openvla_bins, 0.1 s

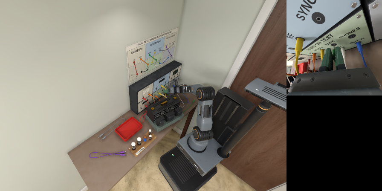R 230 -47 1410, -80 5 60, 60 -2 80, 11. Base. Camera 1039, 1 -73 -68

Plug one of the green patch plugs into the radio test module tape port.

127 127 129 128 128 128 1 128 128 128
